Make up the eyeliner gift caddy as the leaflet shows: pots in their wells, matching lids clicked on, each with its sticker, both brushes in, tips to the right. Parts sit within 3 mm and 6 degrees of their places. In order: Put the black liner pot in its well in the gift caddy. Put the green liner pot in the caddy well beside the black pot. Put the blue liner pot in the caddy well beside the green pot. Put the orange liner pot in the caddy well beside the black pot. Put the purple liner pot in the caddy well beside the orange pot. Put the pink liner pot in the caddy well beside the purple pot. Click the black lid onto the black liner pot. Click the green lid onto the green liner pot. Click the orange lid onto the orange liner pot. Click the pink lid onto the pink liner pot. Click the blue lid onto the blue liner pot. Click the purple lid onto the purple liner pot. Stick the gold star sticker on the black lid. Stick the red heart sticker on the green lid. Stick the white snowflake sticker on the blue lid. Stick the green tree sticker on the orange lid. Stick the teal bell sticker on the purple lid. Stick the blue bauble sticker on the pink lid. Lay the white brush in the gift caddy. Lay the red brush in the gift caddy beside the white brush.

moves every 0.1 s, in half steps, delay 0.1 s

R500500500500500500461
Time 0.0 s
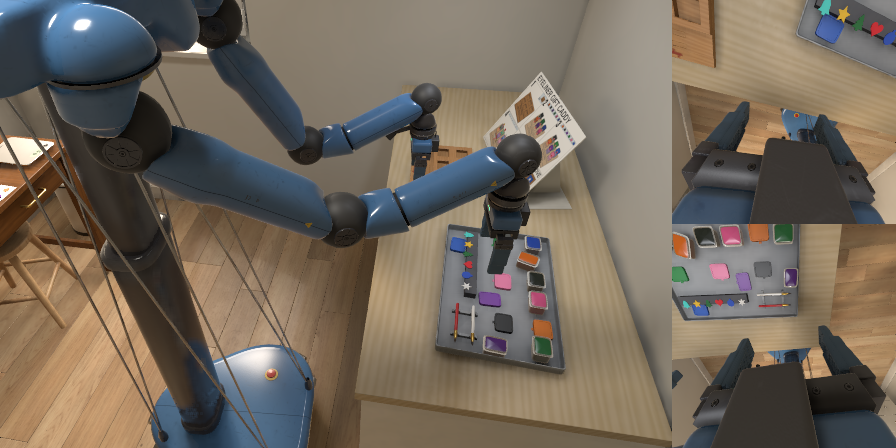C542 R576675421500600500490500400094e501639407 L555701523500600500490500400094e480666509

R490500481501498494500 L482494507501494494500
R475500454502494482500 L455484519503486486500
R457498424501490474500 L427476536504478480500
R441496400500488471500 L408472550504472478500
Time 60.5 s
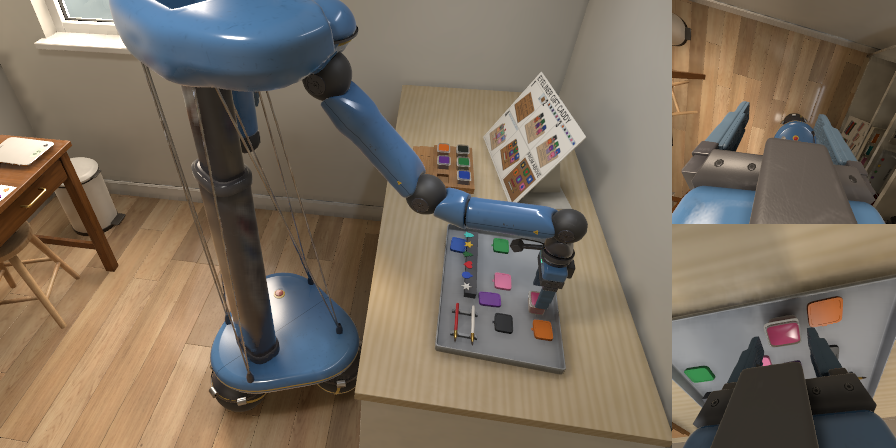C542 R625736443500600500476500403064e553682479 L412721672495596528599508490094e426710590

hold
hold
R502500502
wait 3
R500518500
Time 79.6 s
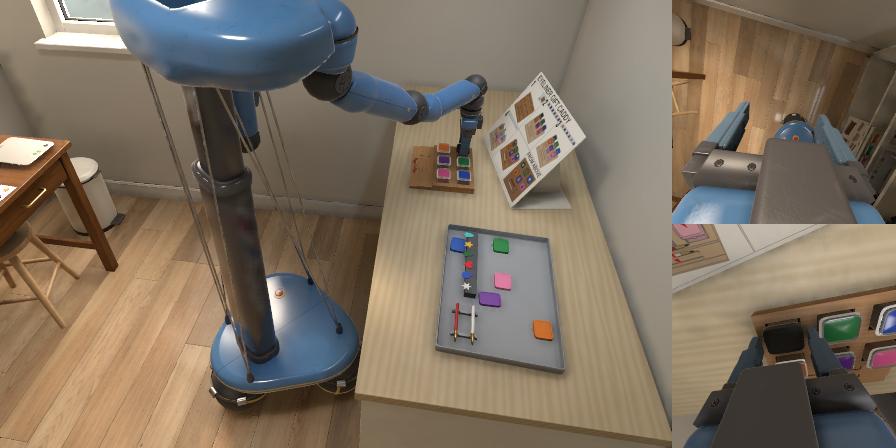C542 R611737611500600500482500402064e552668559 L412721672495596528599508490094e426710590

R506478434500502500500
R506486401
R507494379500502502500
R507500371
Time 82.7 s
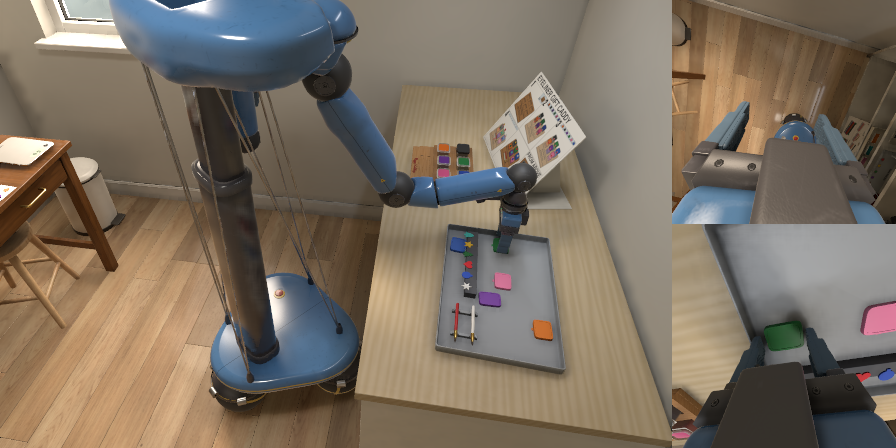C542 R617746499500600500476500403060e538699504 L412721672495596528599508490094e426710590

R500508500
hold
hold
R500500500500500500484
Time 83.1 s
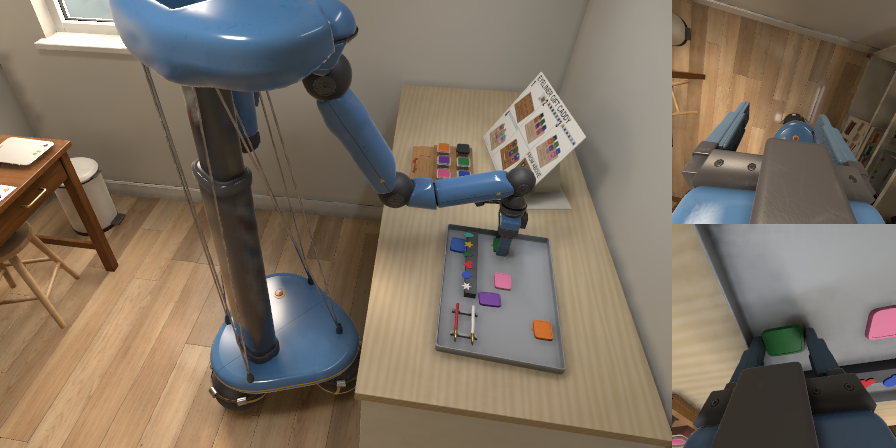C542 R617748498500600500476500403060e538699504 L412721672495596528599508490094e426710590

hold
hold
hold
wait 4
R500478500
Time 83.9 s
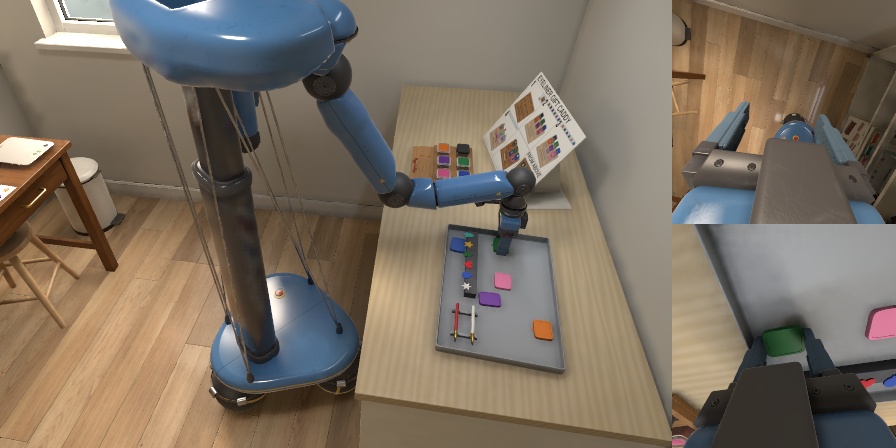C542 R617748498500600500476500403054e538699504 L412721672495596528599508490094e426710590

R499456504
R497440526
R493438554500498500500
R490456586
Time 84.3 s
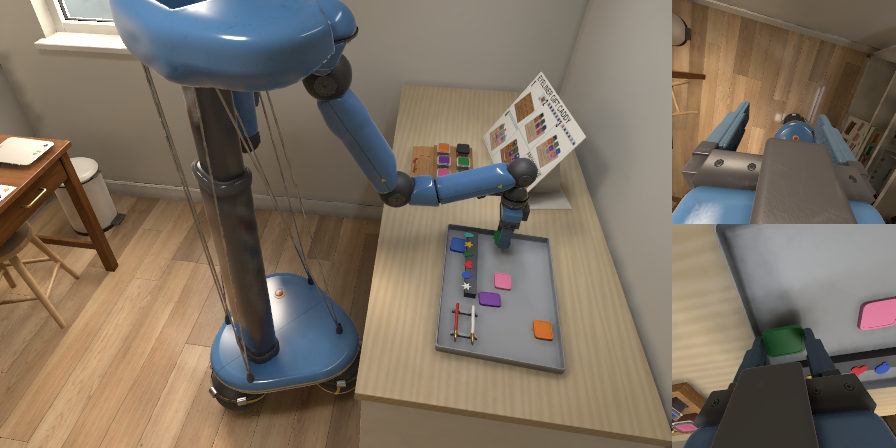C542 R617740501500600500476500403054e539698505 L412721672495596528599508490094e426710590

R488480608502498502500
R486494618502498502500
R487498620500496500500
R487500620
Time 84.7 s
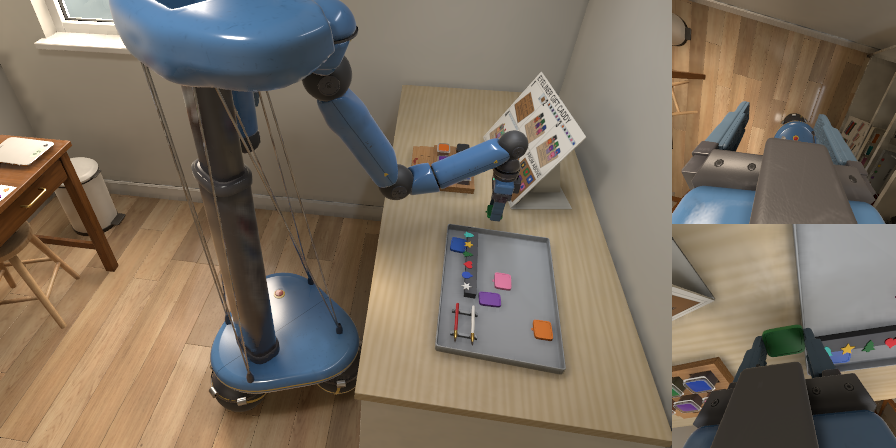C542 R615734523500600500477500403054e539698513 L412721672495596528599508490094e426710590

R486500618502498500500
R486498618502498500500
R487498620
R487500620502498500500
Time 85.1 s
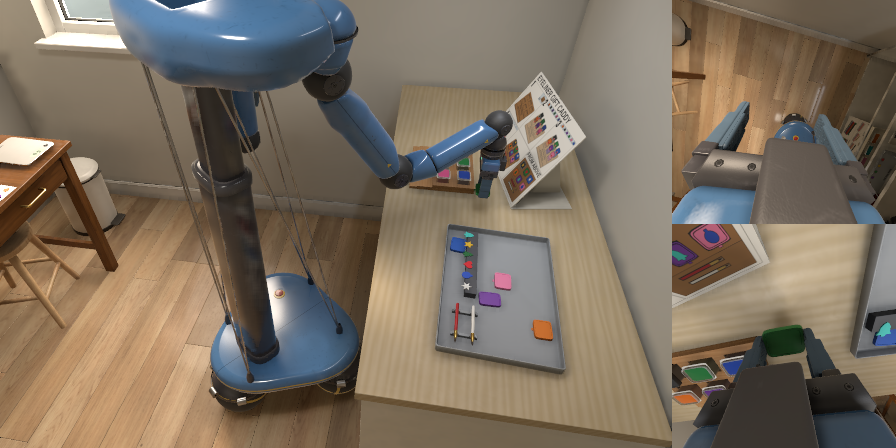C542 R612734549500600499479499402054e540696524 L412721672495596528599508490094e426710590

R488500618502496500500
R487498614
R488498606502498498500
R490502588
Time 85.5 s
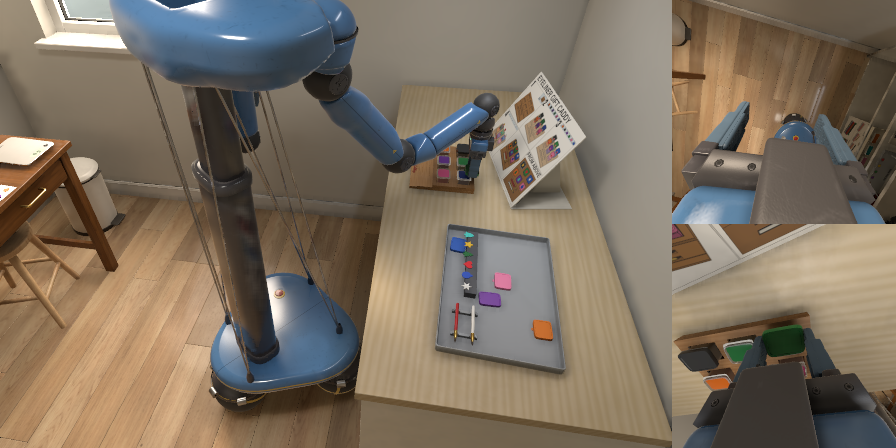C542 R610734575499600499481499402054e542691536 L412721672495596528599508490094e426710590

R492504568500498500500
R495506544
R497506526
hold
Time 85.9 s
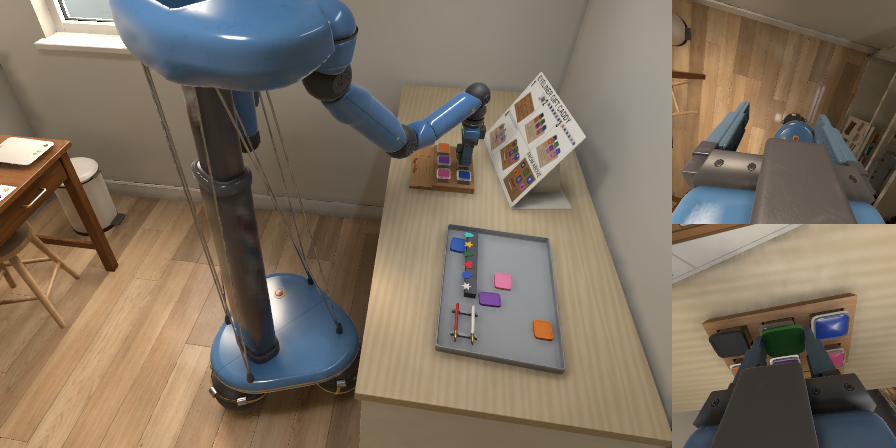C542 R608735591500600499483499402054e544686544 L412721672495596528599508490094e426710590

R500500502
hold
hold
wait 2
R502502498
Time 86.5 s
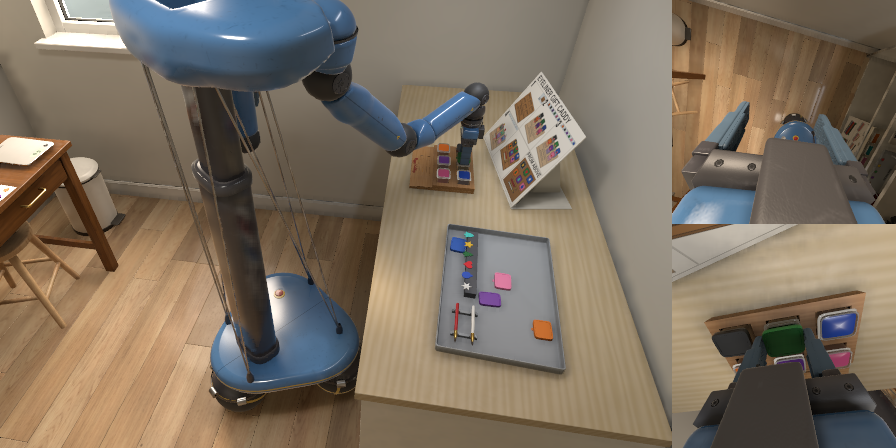C542 R608735592500600500483500402054e544686545 L412721672495596528599508490094e426710590

R502506498
R500508498
R500512500502500498500
R500516500
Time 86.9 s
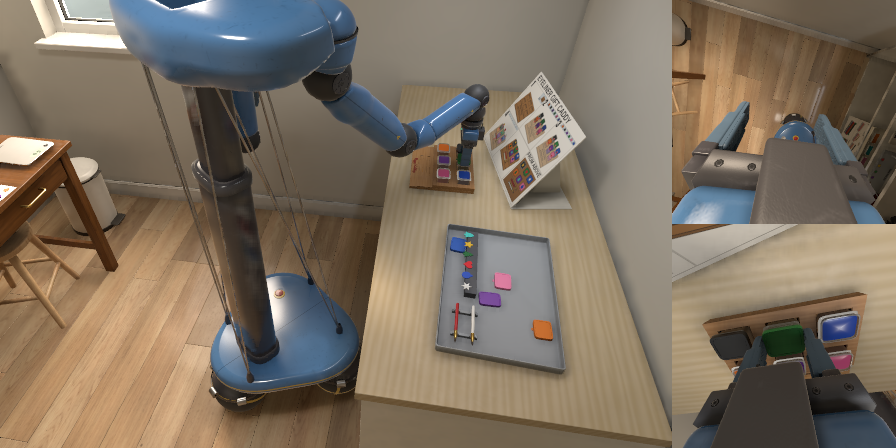C542 R608737592500600500483500402054e544686545 L412721672495596528599508490094e426710590

R500516500
R500518500
R500524500
R500526500
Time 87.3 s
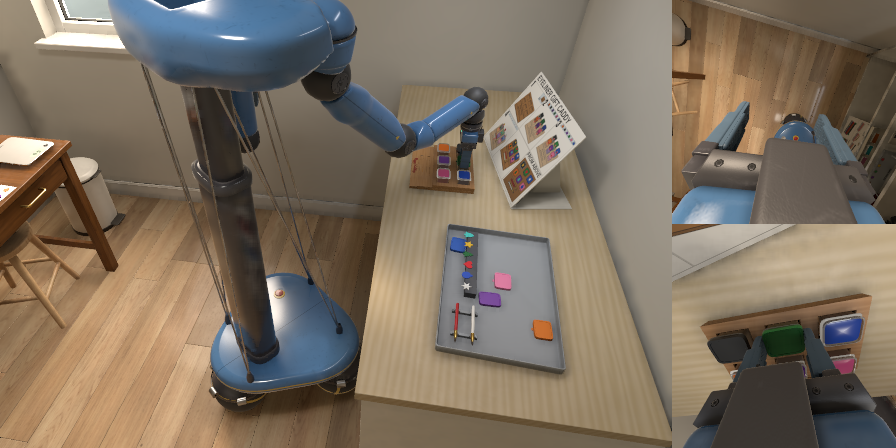C542 R608739592501600501482501402054e544686544 L411721672495596528599508490094e426710590

hold
hold
R500514500
R500504500
R500496500
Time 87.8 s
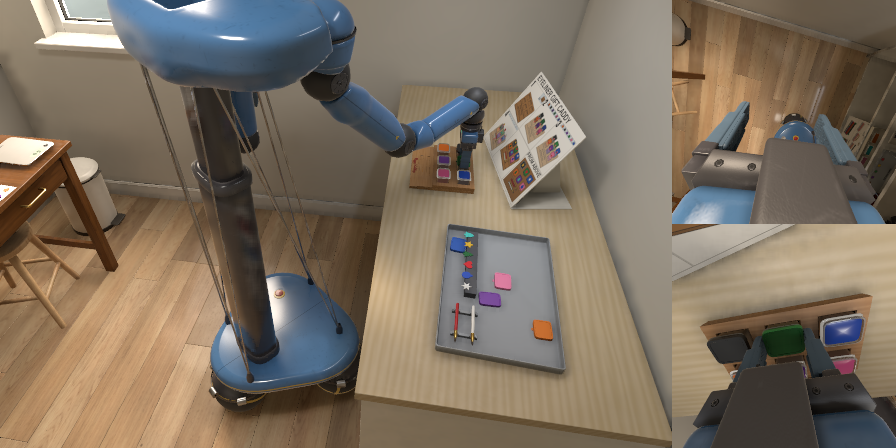C542 R608739592501600501482501402054e544686544 L411722672495596528599508490094e426710590

R500490500
R500488500500500500500
hold
hold
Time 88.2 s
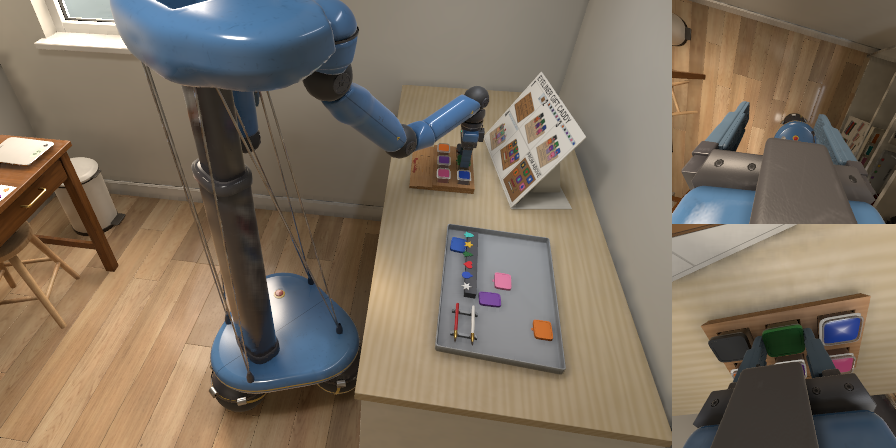C542 R608738592500600500483500402054e544686544 L412721672495596528599508490094e426710590

hold
R500500500
hold
hold
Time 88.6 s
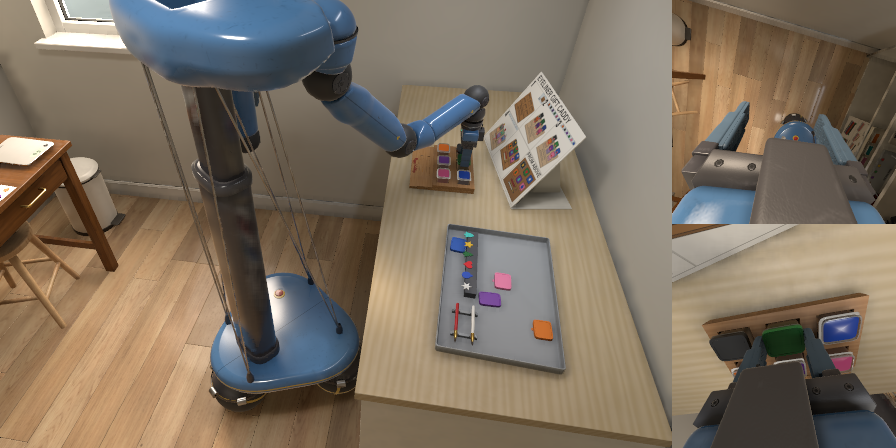C542 R608737592500600500483500402054e544686544 L412721672495596528599508490094e426710590

R500504500
R500510500500500500510
hold
hold
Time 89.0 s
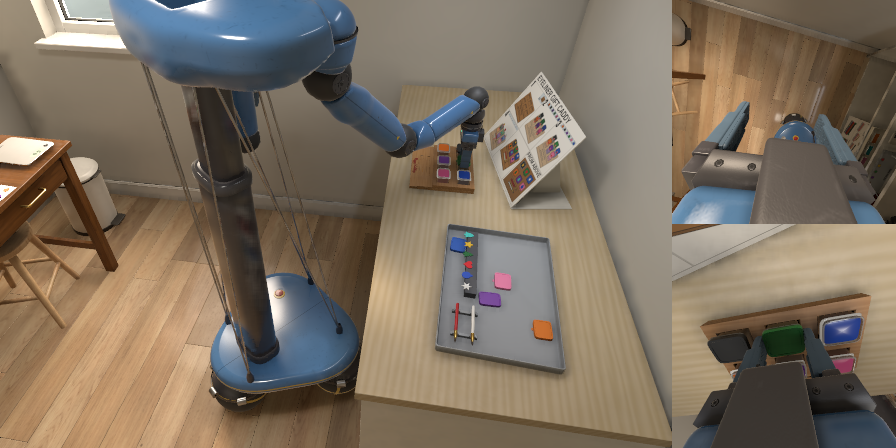C542 R608739592500600500483500402054e544686544 L412721672495596528599508490094e426710590

hold
hold
hold
R498490500
R499480494
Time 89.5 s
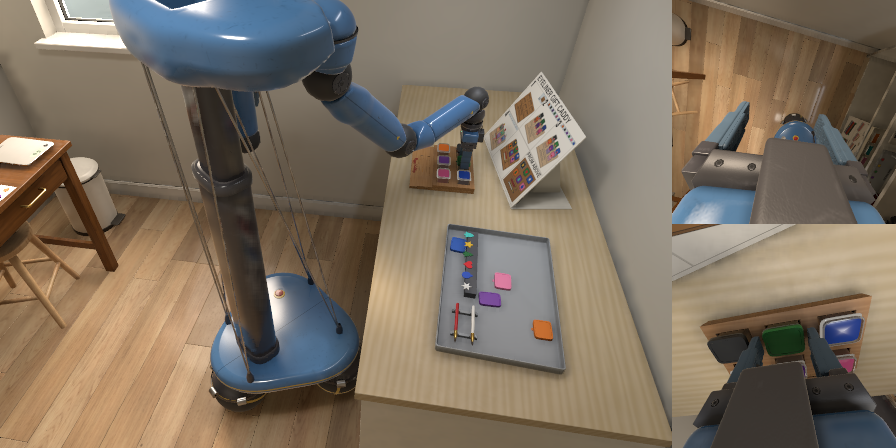C542 R608738592500600500483500402064e544686544 L412721672495596528599508490094e426710590

R503476466
R508478434
R510486402
R512494382500502500500
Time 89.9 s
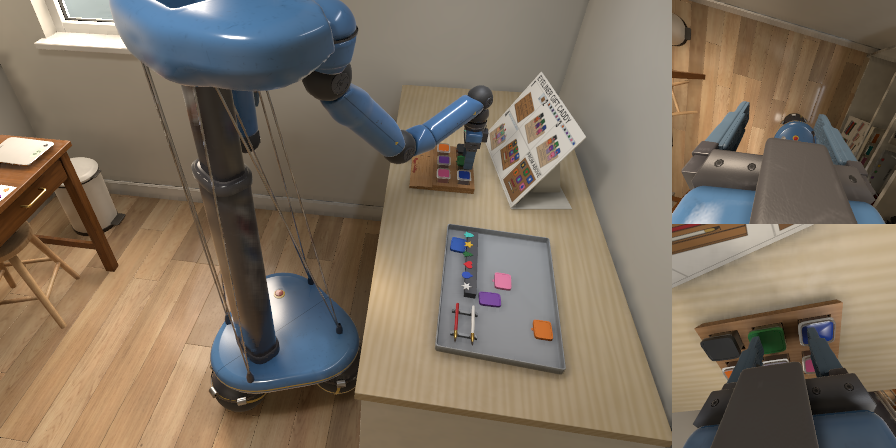C542 R609733582500600500483500402064e543689540 L412722672495596528599508490094e426710590

R512500374
R514502374
R514502374
R514500374
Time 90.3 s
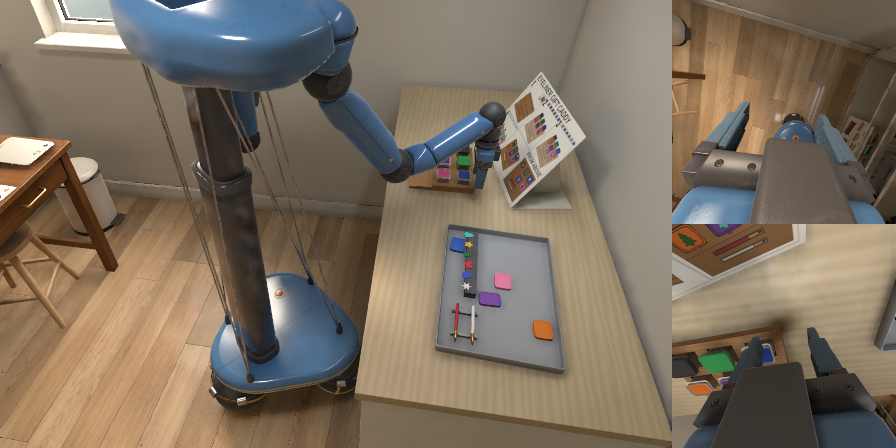C542 R612733555500600501482501402064e540695527 L412721672495596528599508490094e426710590

R514500376
R512500374
R514500374498502500500
R514500376
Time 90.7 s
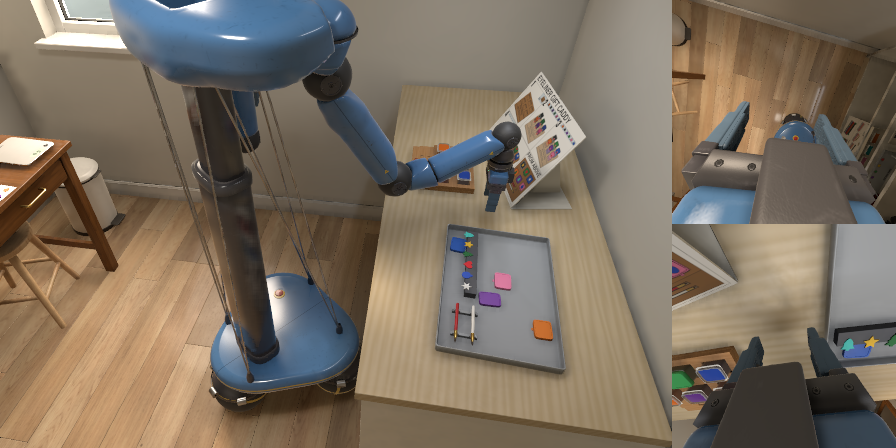C542 R614733527500600501482501402064e539698516 L412721672495596528599508490094e426710590

R514500376
R514500376
R514500376
R514500374
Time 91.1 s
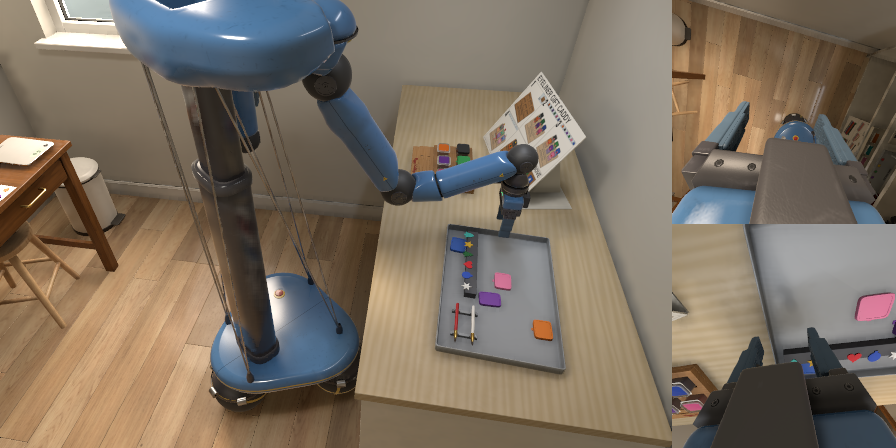C542 R617733500500600501481501402064e540698506 L412721672495596528599508490094e426710590

R514500374498502500500
R514500376
R514498376
R514498376
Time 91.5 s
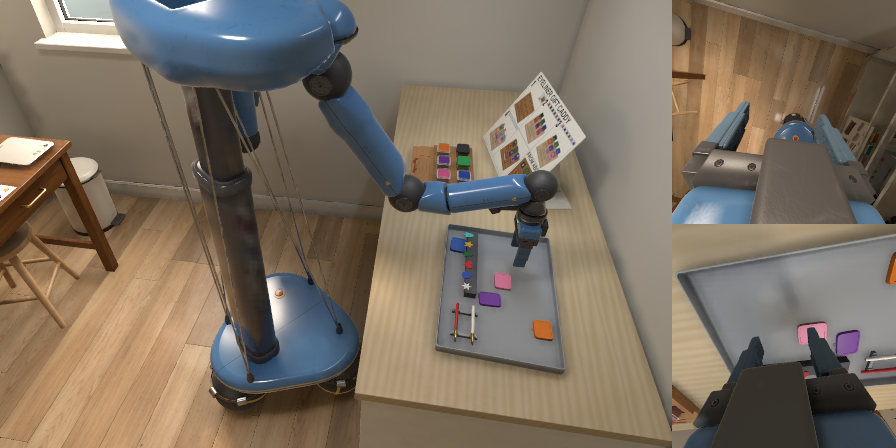C542 R619734472500600500480500402064e544694495 L412721672495596528599508490094e426710590

R514500374
R514500376500502500500
R513500380
R513504388
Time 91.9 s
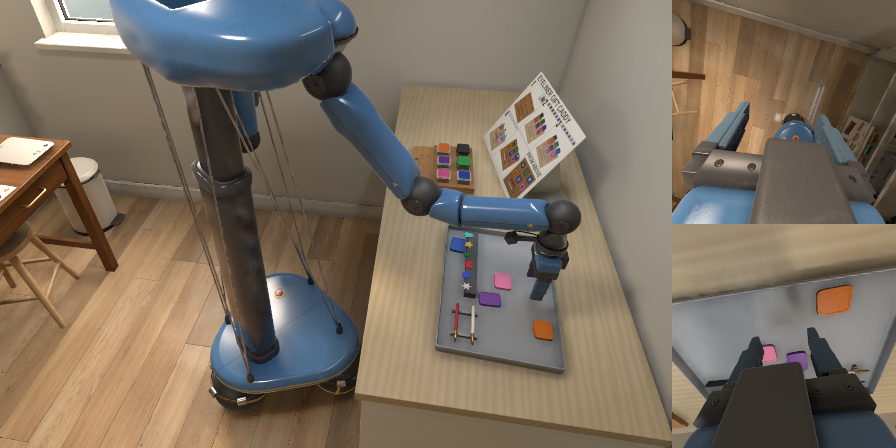C542 R622734444500600501479501402064e550686481 L412721672495596528599508490094e426710590

R511516408
R508526434
R505526464
R505522487
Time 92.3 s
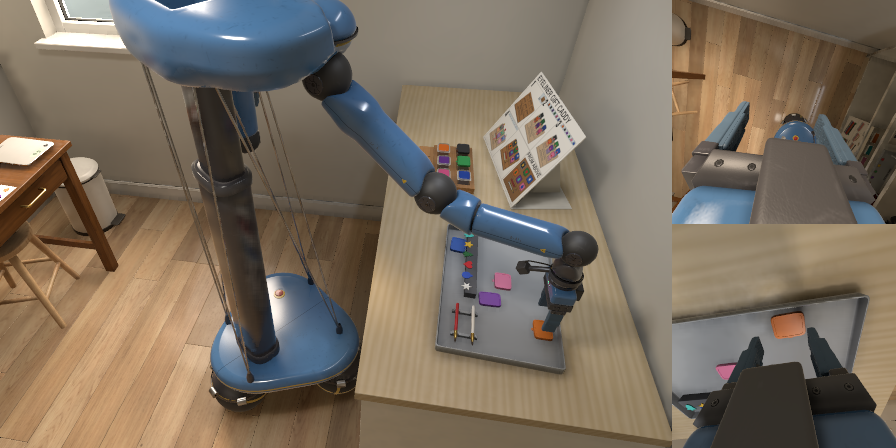C542 R623738426500600501479501402064e556674469 L412721672495596528599508490094e426710590

R502512498
R502504500
hold
hold
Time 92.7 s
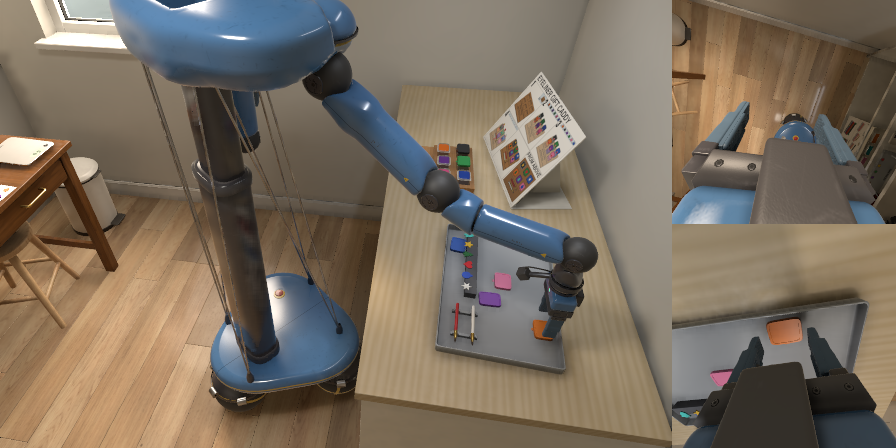C542 R624740425500600500479500402064e557672468 L412721672495596528599508490094e426710590

hold
R498518500
R498534500
R498532500
R500520500498500500500
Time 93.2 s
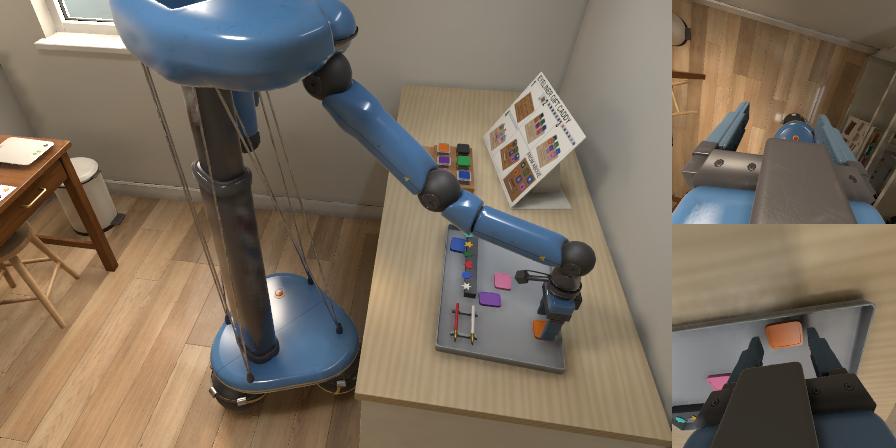C542 R624744425500600501479501402064e558671467 L412721672495596528599508490094e426710590

R500512500
R500508500
hold
hold
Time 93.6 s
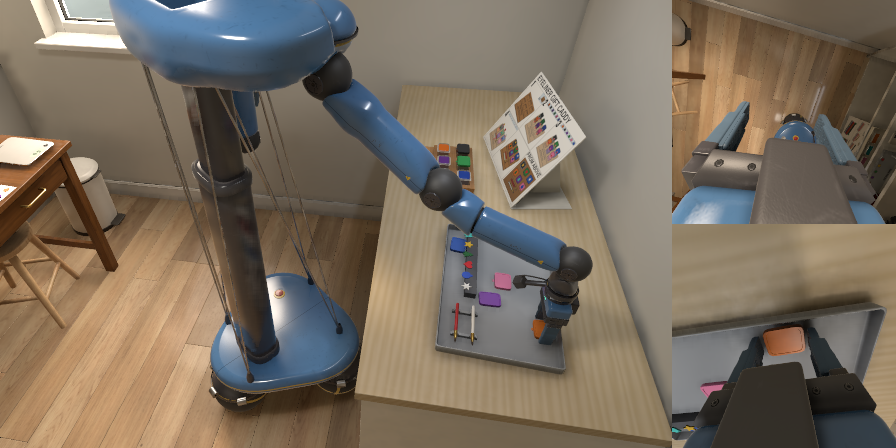C542 R624748425500600500479500402064e558670467 L412721672495596528599508490094e426710590

R500500500500500500480
hold
hold
hold
hold
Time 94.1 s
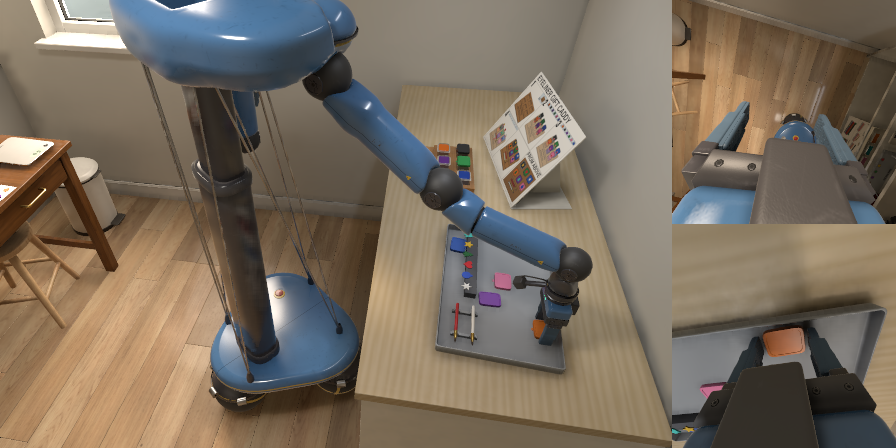C542 R624748425500600500479500402058e558670467 L412721672495596528599508490094e426710590

hold
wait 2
R500478500
R499456504
R495440525
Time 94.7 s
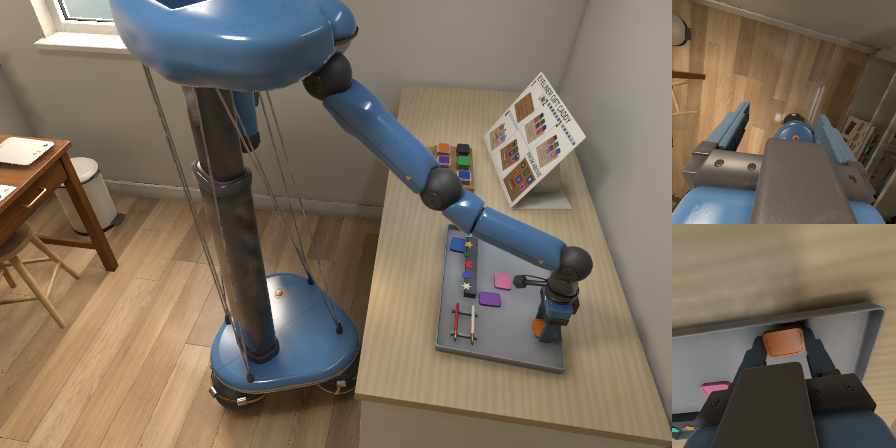C542 R624746425500600500479500402054e558671467 L412721672495596528599508490094e426710590

R491438555
R486456589
R481480612
R479496622
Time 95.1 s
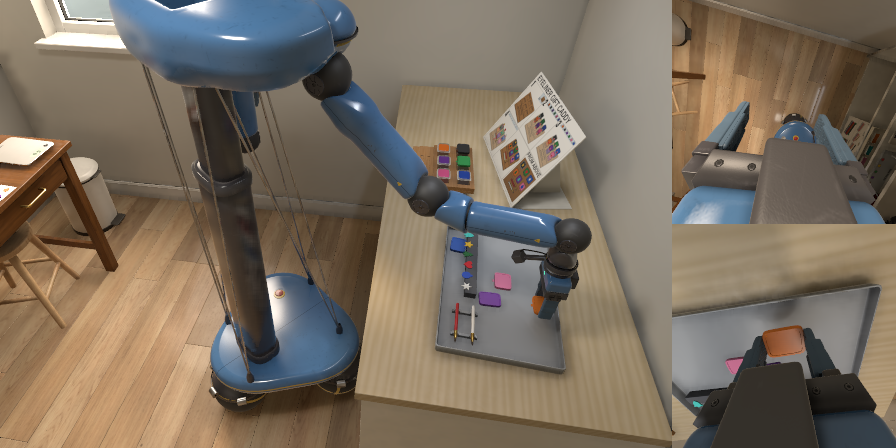C542 R622734436501600499479499402054e552682476 L412721672495596528599508490094e426710590

R481500623
R481500623
R479502622502498500500
R479502622
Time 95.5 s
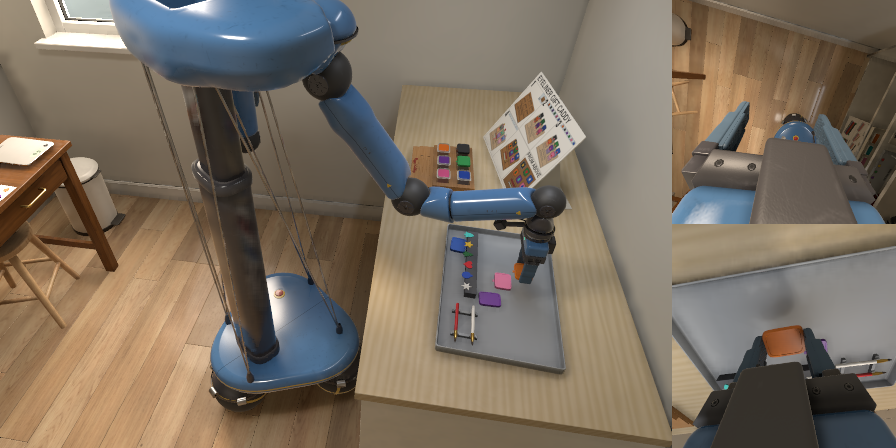C542 R618734463500600499479499402054e545693490 L412721672495596528599508490094e426710590

R478500624
R481500623
R481502623500500498500
R481502623501500496500
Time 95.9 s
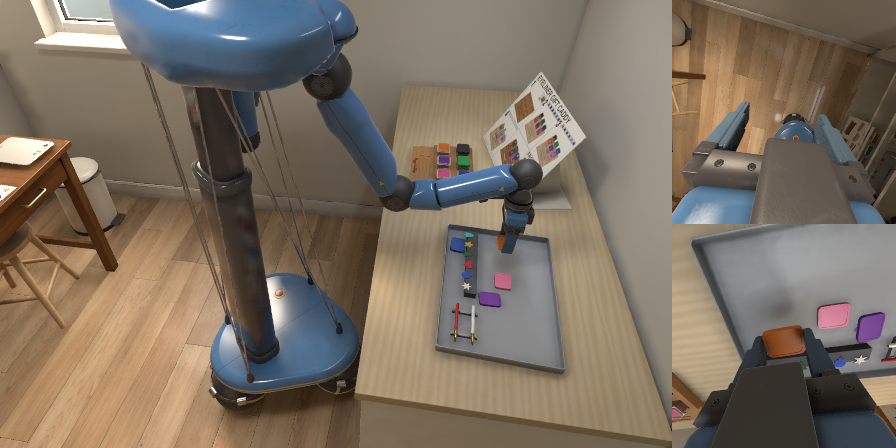C542 R614734490501600499480499402054e538699501 L412721672495596528599508490094e426710590

R479500622503498495500
R479500620
R481500621
R483500621
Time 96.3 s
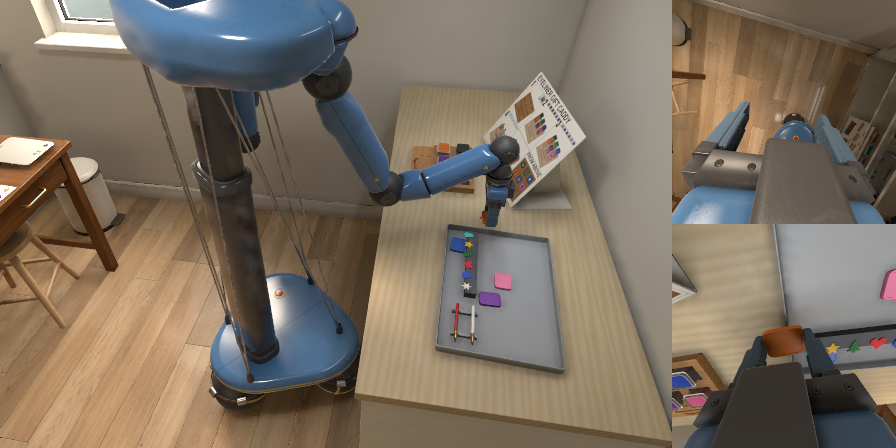C542 R610734517504600500481500402054e532702511 L412721672495596528599508490094e426710590

R481500621
R481500621502500502500
R481498621501500504500
R481500621501500506500
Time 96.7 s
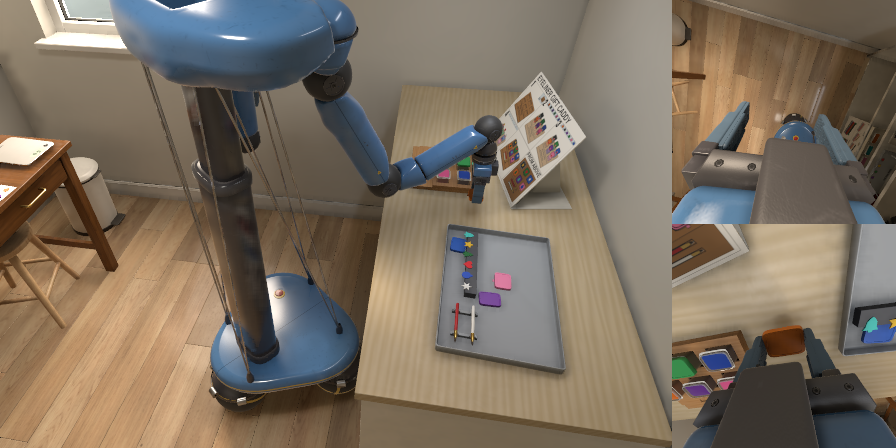C542 R606734543503600500481500402054e532701520 L412721672495596528599508490094e426710590

R481500621
R479500622502498502500
R479498620
R481498621
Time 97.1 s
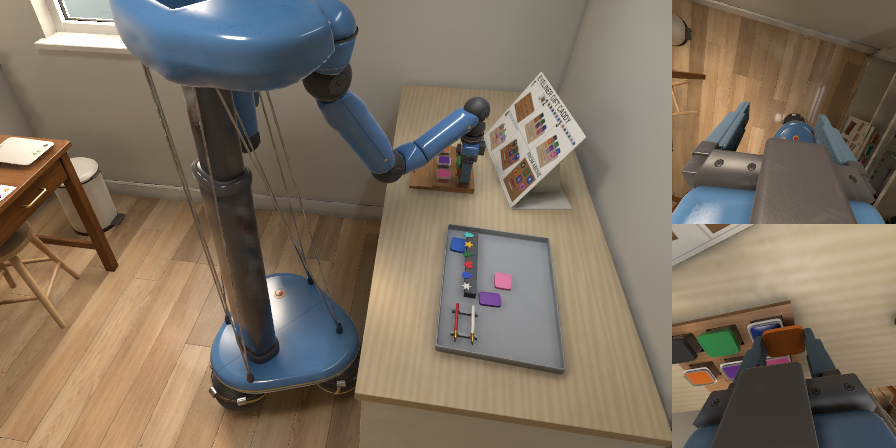C542 R602734570500600499481499402054e535697531 L412721672495596528599508490094e426710590

R481498621
R480500616
R481500608
R485500591
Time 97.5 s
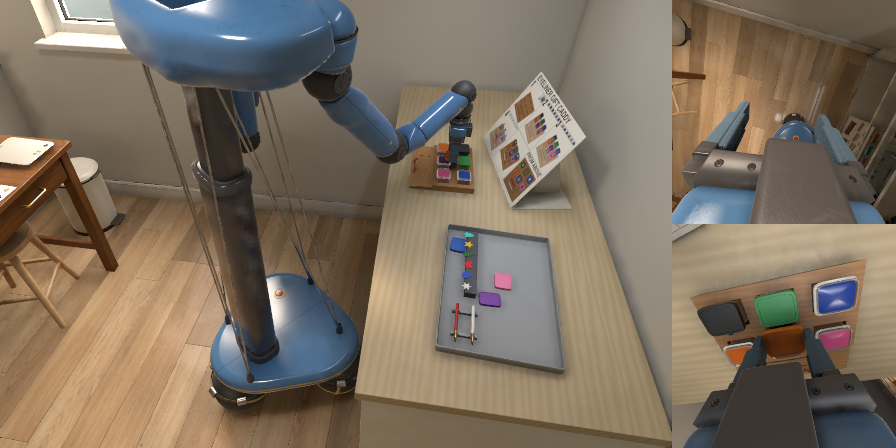C542 R598734596500600499481499402054e538689545 L412721672495596528599508490094e426710590

R489502571
R495506546
R497506526
R500504510
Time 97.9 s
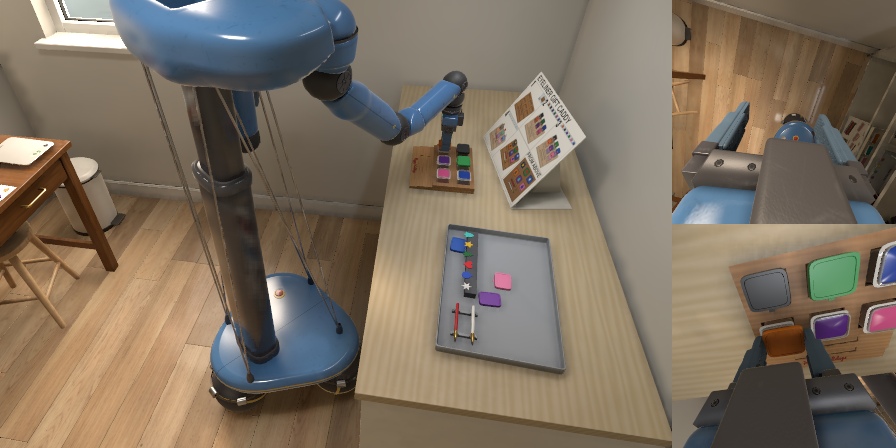C542 R595735613500600500482500402054e540682555 L412722672495596528599508490094e426710590

hold
hold
R500500500
hold
R500500500
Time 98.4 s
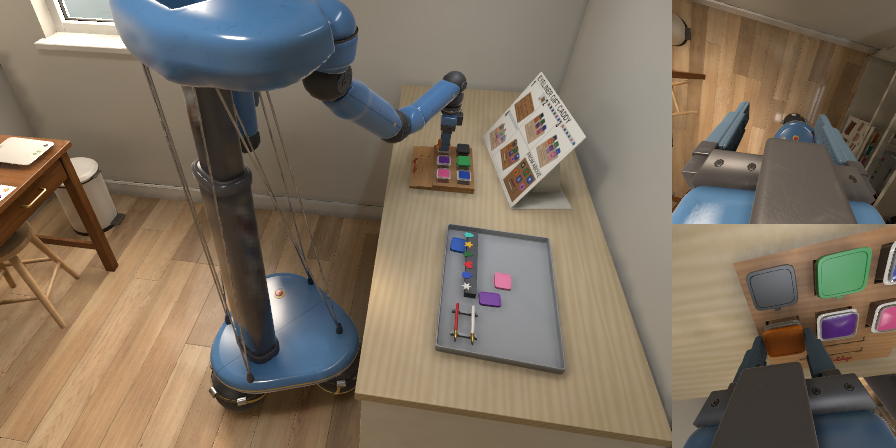C542 R595736614500600500482500402054e540681556 L412721672495596528599508490094e426710590

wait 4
R498500498
hold
hold
hold
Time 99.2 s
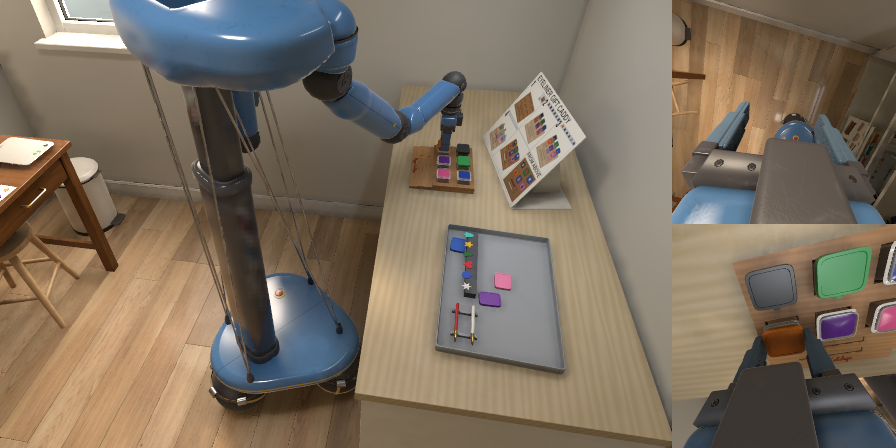C542 R595736614500600500482500402054e540681556 L412721672495596528599508490094e426710590

R500506500
R500512500
R500516500
R500516500
R500518498
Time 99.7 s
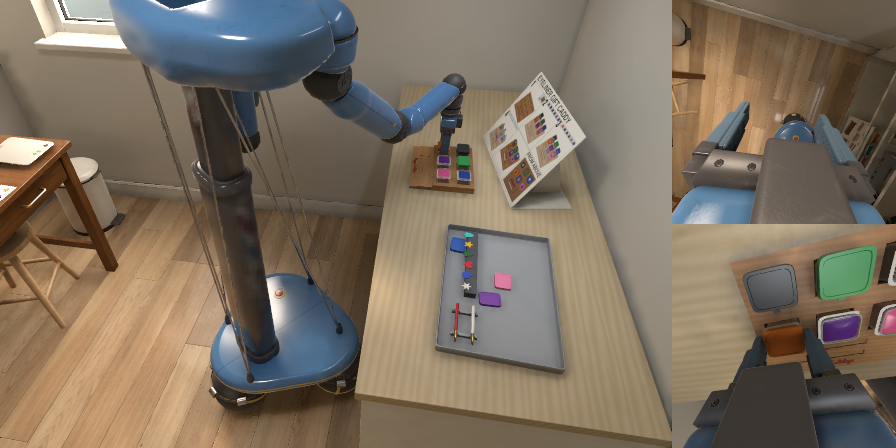C542 R595738614500600500482500402054e540681556 L412721672495596528599508490094e426710590

R500524498
R500526498
hold
hold
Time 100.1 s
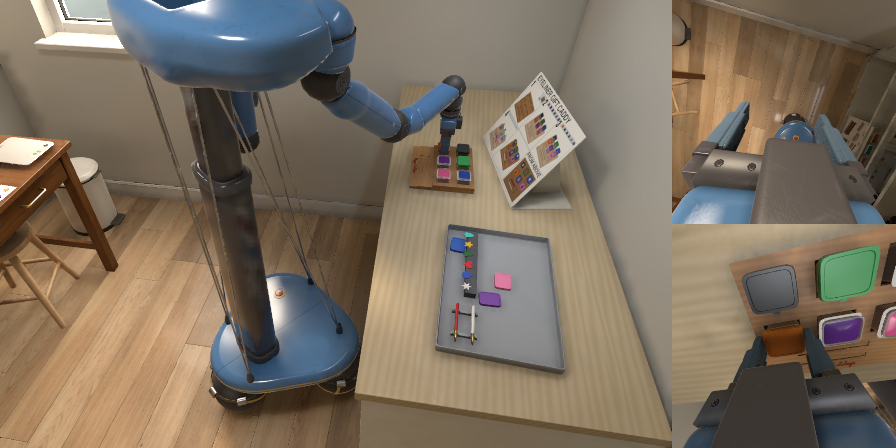C542 R595739614500600501482501402054e541681556 L411721671495596528599508490094e426710590

R498514498
R498504498498500500500
R498496500
R498488500
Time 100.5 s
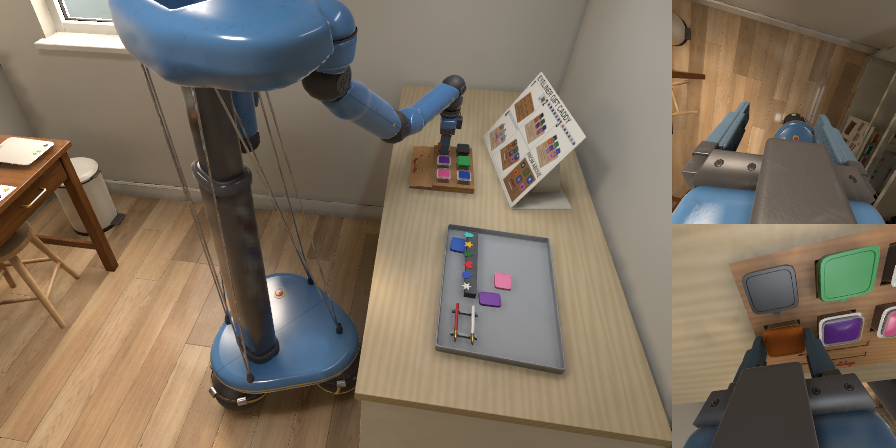C542 R595739614500600500482500402054e540681556 L412722672495596528599508490094e426710590

hold
R500492498
R500496500
hold
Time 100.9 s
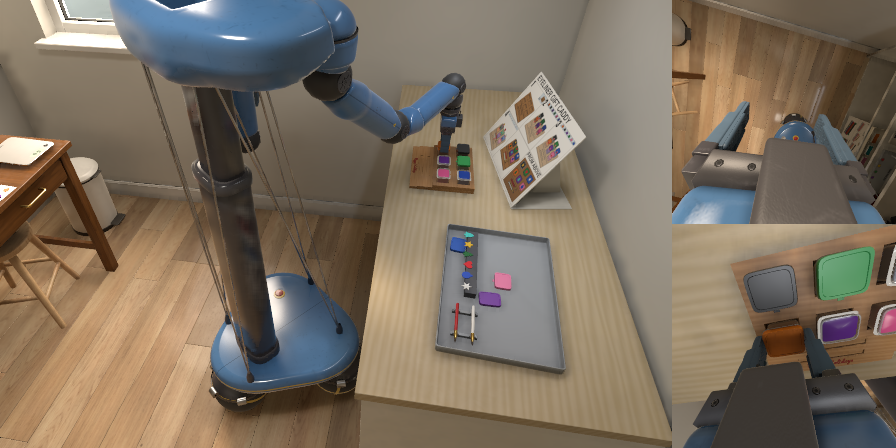C542 R595737614500600500482500402054e540681556 L412721672495596528599508490094e426710590

hold
R500506500
R500510500500500500510
hold
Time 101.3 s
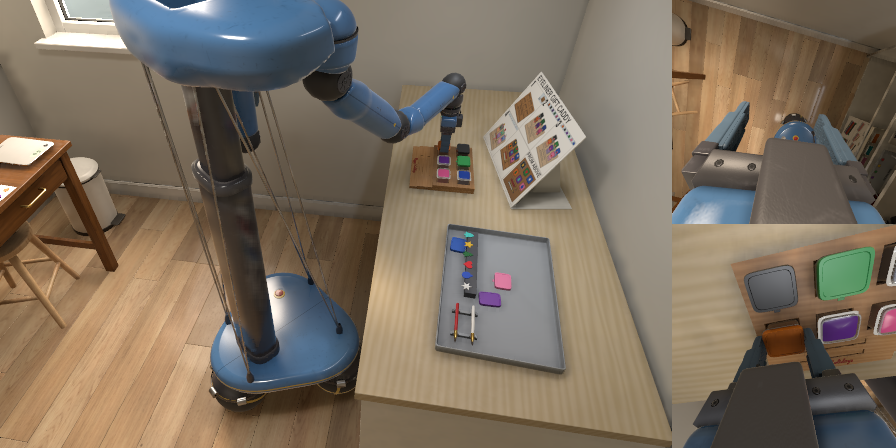C542 R595738614500600500482500402054e540681556 L412721672495596528599508490094e426710590

hold
hold
hold
hold
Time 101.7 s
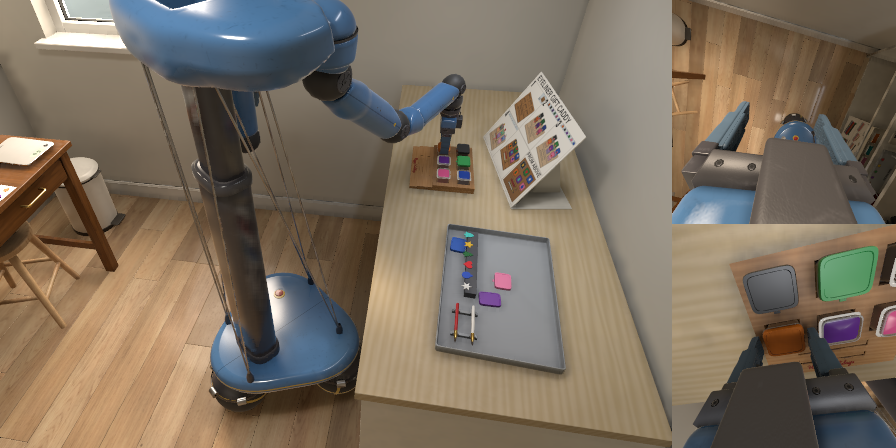C542 R595738614500600500482500402064e540681556 L412721672495596528599508490094e426710590

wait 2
R498490500
R499480494
R503476466
R508478434
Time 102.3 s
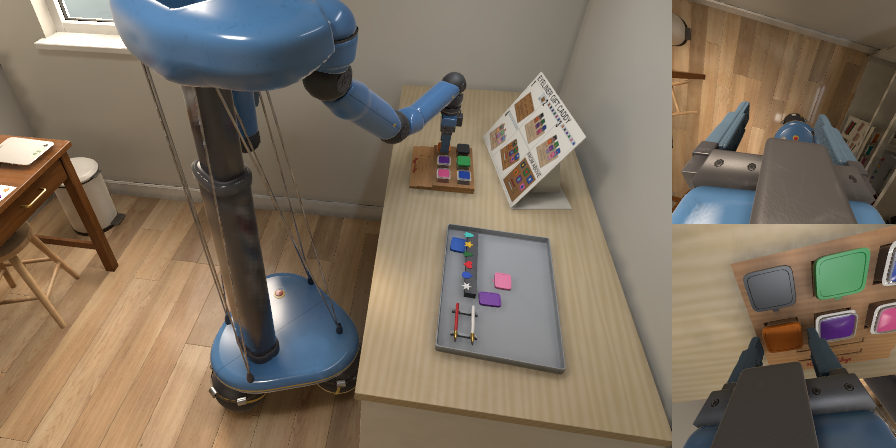C542 R595736613500600500482500402064e540682556 L412721672495596528599508490094e426710590

R512486404
R513494386500502500500
R514500376
R514500376
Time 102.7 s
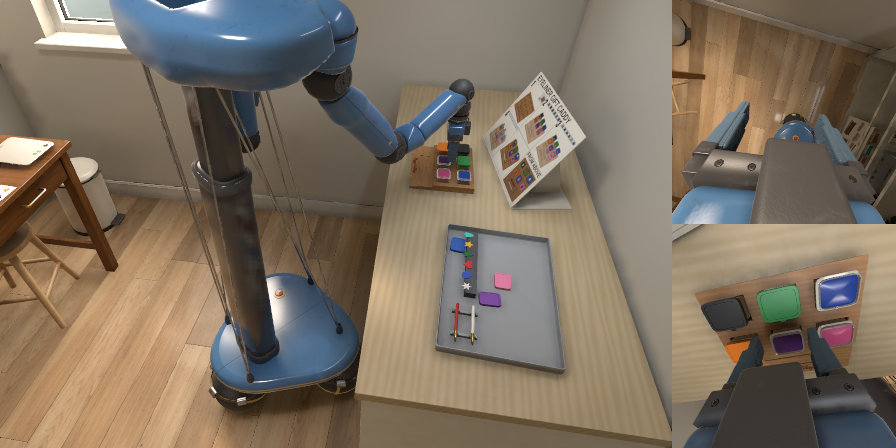C542 R597733591501600500481500402064e537691544 L412721672495596528599508490094e426710590

R514500376500502500500
R514500376
R514500376501502496500
R514500376502502492500
